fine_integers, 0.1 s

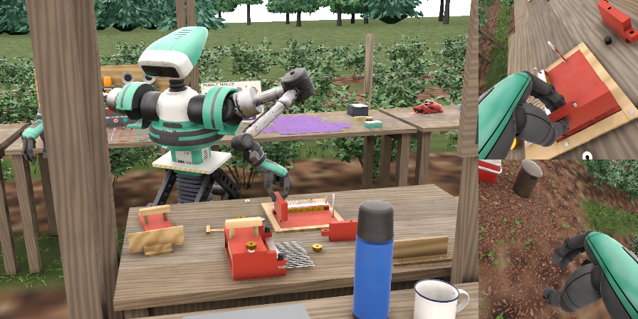R 436 -378 1013, 0 0 -100, 100 -9 0, 38, tips 15 20 124, 24 73 125, 6 73 125, -10 40 66, -22 39 59. L 258 514 921, 0 5 -100, 60 -80 -4, 10, tips 15 -34 124, 24 -59 126, 6 -59 125, -10 -43 56, -22 -42 51. Base. Camera 1686 1122 1505, -85 -45 -28, -46 89 -3
43566,-37821,101331,-23138,-21221,-24,3779,1495,2029,12410,2412,7310,12539,634,7307,12537,-979,4019,6587,-2150,3935,5937,25757,51350,92099,-29360,-9688,-299,1030,1467,-3356,12378,2402,-5853,12580,613,-5918,12479,-1035,-4293,5589,-2213,-4216,5057,0,0,0

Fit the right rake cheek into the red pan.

43575,-37831,101321,-23136,-21220,-23,3788,1503,2024,12411,2410,7315,12537,632,7231,12535,-989,4014,6521,-2103,3925,5957,25787,51358,92053,-29352,-9691,-438,0,1823,-5689,11444,2104,-4361,11985,547,-4816,11968,-1071,-4240,5575,-2173,-4217,5045,0,18,0
